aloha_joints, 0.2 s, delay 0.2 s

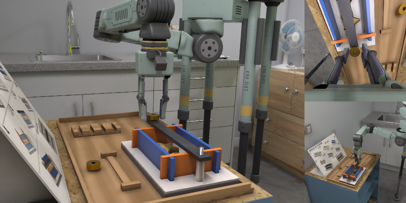R joints 43 100 -81 107 -78 96 20, 690 96 899, 0 0 -100, 72 -70 0, 36. Torso joints 618. Base. Camera 1311 523 1095, -80 -56 -22, -57 82 2
[0.746, 1.737, -1.415, 1.864, -1.367, 1.669, 0.342, 0.30, 0.618, 0.000, 0.000, 0.000]

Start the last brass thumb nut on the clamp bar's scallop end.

[0.736, 1.676, -1.370, 1.863, -1.410, 1.728, -0.546, 0.30, 0.619, 0.000, 0.000, 0.000]
